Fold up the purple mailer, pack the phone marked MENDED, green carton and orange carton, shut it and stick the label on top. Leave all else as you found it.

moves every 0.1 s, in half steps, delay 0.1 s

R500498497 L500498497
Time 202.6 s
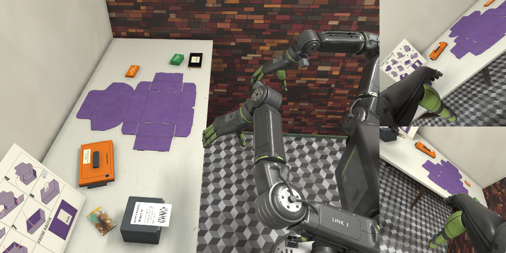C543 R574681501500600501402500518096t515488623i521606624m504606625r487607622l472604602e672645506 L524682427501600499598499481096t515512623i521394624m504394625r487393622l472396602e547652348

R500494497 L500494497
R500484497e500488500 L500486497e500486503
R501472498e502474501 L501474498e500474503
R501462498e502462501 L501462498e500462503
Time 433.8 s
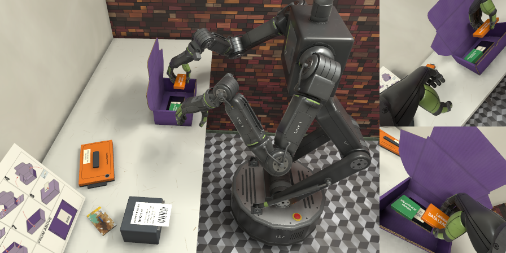C543 R483700540500600500400500510041t516513624i521569625m504568625r488567622l472590609e551685591 L499690463492600503591509460052t515487624i521420625m504420625r487420622l473417609e567698422

R493556505499502502500e518518507
R499560502e522524502
R502558501e520524501
R503548503e516520500
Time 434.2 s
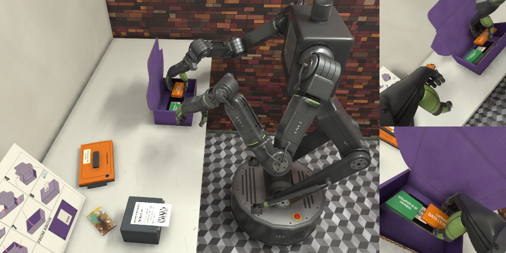C543 R481711541500600500401500511041t516513624i521569625m504568625r488567622l472590609e554689592 L499690463492600503591509460052t515487624i521420625m504420625r487420622l473417609e567698422

R502534501t499515499m500497500r500496498e510512501
R502518501
hold
Rt498515498r500498499
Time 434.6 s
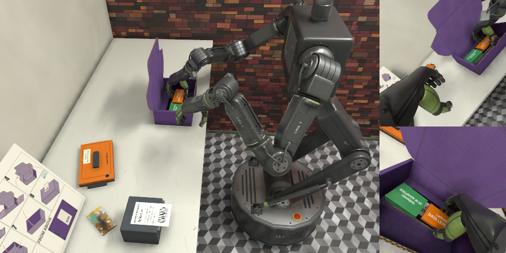C543 R481720541500600500401500511041t515513625i521569625m504568626r488567621l472590609e556692593 L499690463492600503591509460052t515487624i521420625m504420625r487420622l473417609e567698422

hold
hold
hold
R502500501
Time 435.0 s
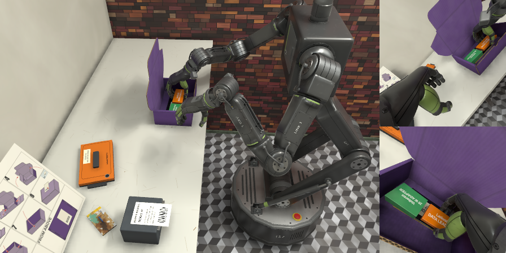C543 R481719541500600500401500511041t514513625i521569625m504569626r488568621l472590609e556692593 L499690463492600503591509460052t515487624i521420625m504420625r487420622l473417609e567698422

R502504501
R503508500
R503508500
R502510501
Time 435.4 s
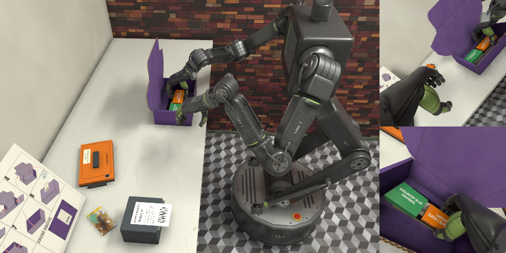C543 R481721541500600500401500511041t514513625i521569625m504569626r488568621l472590609e557692593 L499690463492600503591509460052t515487624i521420625m504420625r487420622l473417609e567698422

R503510503
R503510503
R502498501t501515498i500493499m500497499r500498499
hold
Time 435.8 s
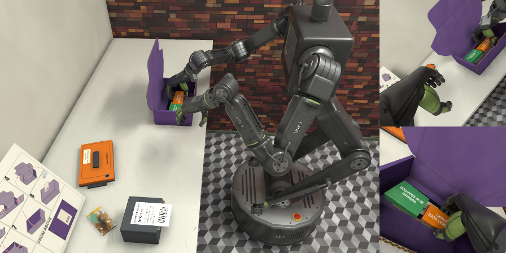C543 R481722541499600500401499511041t514513625i521569625m504568625r488568621l472590609e557693592 L499690463492600503591509460052t515487624i521420625m504420625r487420622l473417609e567698422

R502498501
hold
hold
hold
Rt500511499i500494499m500497499r500499500
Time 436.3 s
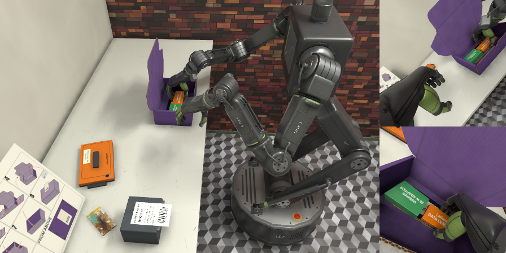C543 R481722541500600500401500511041t515513625i522569626m504569626r488568621l472590609e557693592 L499690463492600503591509460052t515487624i521420625m504420625r487420622l473417609e567698422

Rt500504500i500498500m500499500
Rt500499500i500501500m500501500r500501500l500501500
Rt500497500i500503500m500503500r500503500l500503499
Rt500495500i500505500m500506500r500505500l500505498
Rt500497500i500510500m500511500r500509500l500503499
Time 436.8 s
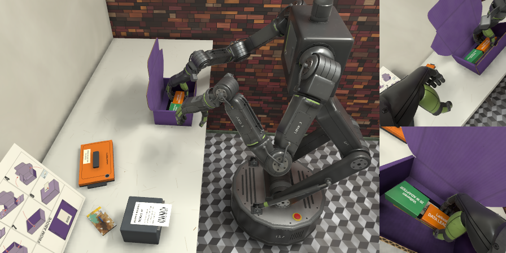C543 R481722541500600500401500511046t515510625i522571626m504571626r488570621l472591609e557693592 L499690463492600503591509460052t515487624i521420625m504420625r487420622l473417609e567698422

Rt500500499i499507500m500509500l500498501
Rt500505500m500507500r500505500l500495501
Rt500506500m501503499r500502500
Ri500500499m500500499l499495500
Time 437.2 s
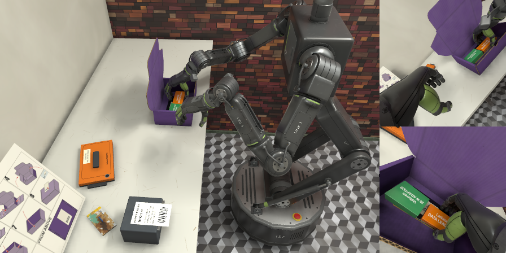C543 R481722541500600500401500511054t515511624i521579626m504581626r488578621l473589609e557693592 L499690463492600503591509460052t515487624i521420625m504420625r487420622l473417609e567698422

Rt500503500m500498500l500493500
hold
hold
hold
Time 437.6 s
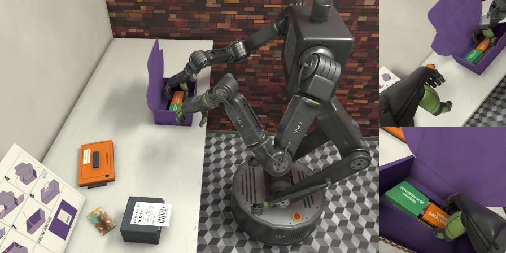C543 R481722541500600500401500511050t515514624i521579625m504579625r488579621l473582609e557693592 L499690463492600503591509460052t515487624i521420625m504420625r487420622l473417609e567698422

Le501492490
Le504478467
Le507464451
L502496501e508458447
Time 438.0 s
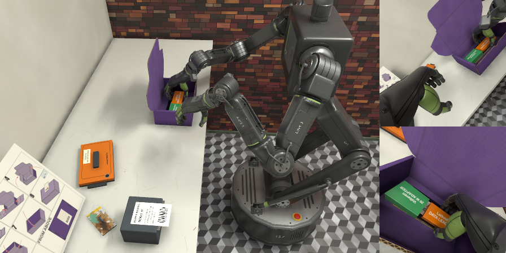C543 R481722541500600500401500511050t515514624i521579625m504579625r488579621l473581609e557693592 L499690463492600503591509460052t515487624i521420625m504420625r487420622l473417609e567696419

Le507456448
Le506458455
hold
hold
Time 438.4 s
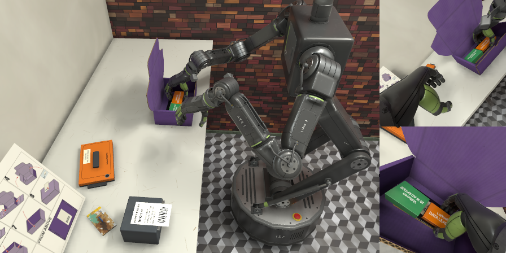C543 R481722541500600500401500511050t515514624i521579625m504579625r488579621l473581609e557693592 L499690463492600503591509460052t515487624i521420625m504420625r487420622l473417609e569686407

hold
hold
R503474503 L500480521500498503500t500495500i500505500m500505500r500505500l500505500
R503448503 L497460544500494503500
R502418504 L493438570500490503500t500499500i500501500m500501500
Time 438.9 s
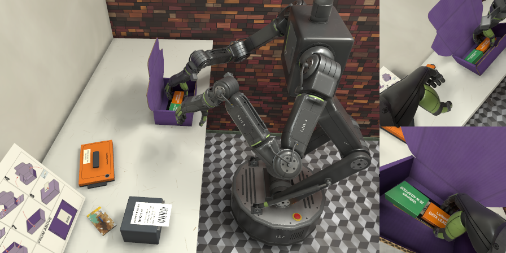C543 R481720541500600500401500511050t515514624i521579625m504579625r488579621l473581609e557692592 L499688465491600504591509461051t515486624i521420625m504421625r487420622l473418609e567686408

R504400508497500500500t500505500i500495500m500495500r500495500l500495500 L494424589502488504500t501493500i500503500m500501500
R510396529487500503500 L494416597500486506500t500499500i500501500e395450569
R516406553476502503500m500495500l500495500 L494414597500486506500t501495500i500504500m500503500e400414554
R524422577465504504500i500499500m500499500 L493412596502486507500t500501500i500501500m500501500e410392548
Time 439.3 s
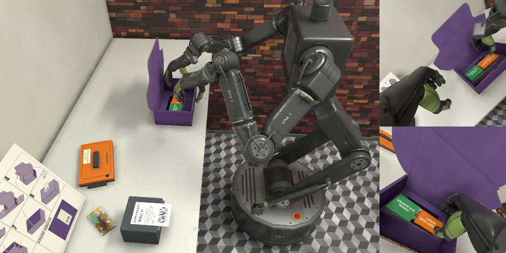C543 R481701543499600495401499511043t515518624i521575625m504576625r488575621l473578609e553686594 L497674482488599503594512469041t515480624i521425625m504424625r487424622l473422609e547680422

R527438593458504506500t500506499i500497500m500498499 L493414596502488507500e422382552
R529444600454504508500t500502500i500499500m500499500 L494414597503488505500i500499500e435374558
R529446600452504507500t500506499i500497500m500497500 L493416596502486504500e449368567
R523448597452506507500t500498500i500501500m500500501e537508534 L491416594502486507500e466364568
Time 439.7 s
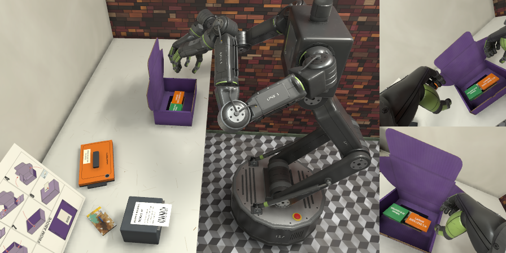C543 R486686561493594466401498514036t515522624i521573625m504573625r488574621l473575609e562688610 L494656503484599503596516479041t515481624i521426625m504425625r487424622l473422609e529654434

R512454591452506507500e556514539 L485420589502488507500e483368567
R484468575451504509500m500501500 L457442576503490505500e493404565
R450478560450506510500 L423470563502492504500e494456563
R418494538451506509500 L397506542e494494550
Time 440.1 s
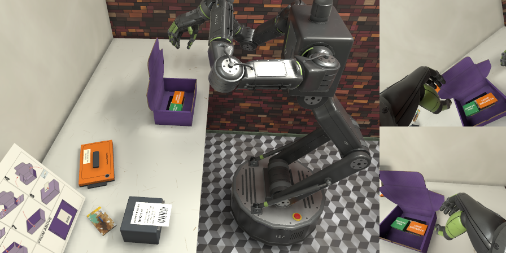C543 R487675580486575435402498519037t515521624i521573625m504573626r488574621l473575609e574691618 L489640523480598502597520489041t515481624i521425625m504425625r487424622l473422609e524628449

R403500525455506507500 L389524524
R417502514464504506500i500499500 L406524510
R444500508475504505500 L435518506
R475498502486502504500 L472508502
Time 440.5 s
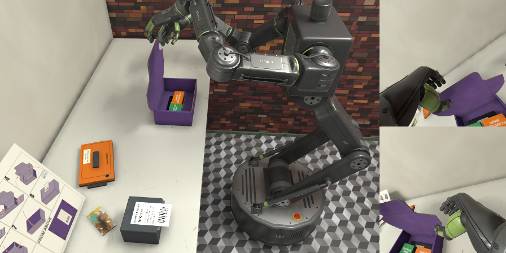C543 R467675586480545413403501523038t515520624i521573625m504573625r488574621l473575609e565691610 L464644530480598501598520491041t515481624i521425625m504425625r487424622l473422609e523628460

L496502499
hold
hold
hold
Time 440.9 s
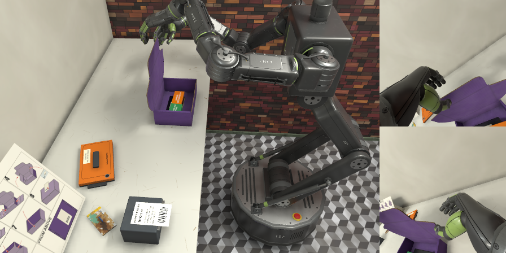C543 R465674586479541411403500523037t515520624i521573625m504573625r488574621l473575609e565691609 L462644531479598501597521491041t515481624i521425625m504425625r487424622l473422609e523628461

hold
L501498496
R501496496 L502498494
hold
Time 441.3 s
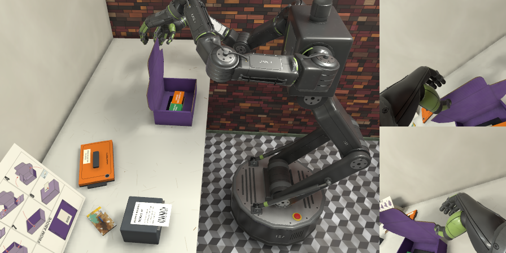C543 R465674586479542412403500523037t515520624i521573625m504573625r488574621l473575609e565691609 L462645531479598502597521491041t515481624i521425625m504425625r487424622l473422609e523629460

L501498496
hold
hold
Le499514504
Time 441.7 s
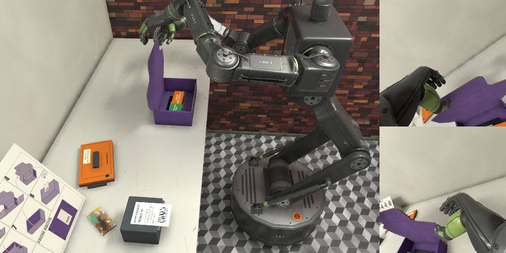C543 R465674586479542412403500523037t515520624i521573625m504573625r488574621l473575609e564691609 L462645530479598502597521491041t515481624i521425625m504425625r487424622l473422609e523629460

L504498498e496540517
Le495554527
Le496556533
Re500498500 Le500556537
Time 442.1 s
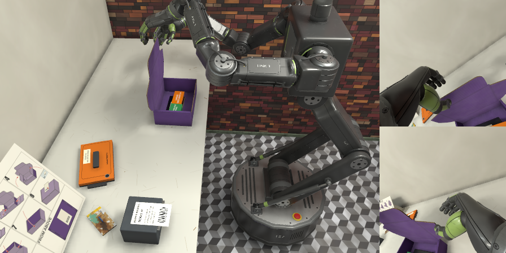C543 R465674586479542412403500523037t515520624i521573625m504573625r488574621l473575609e564691609 L462645530479598502597521490041t515481624i521425625m504425625r487424622l473422609e522636463

L503500497e504554542
Le506548542
Le510544545
Le513542550
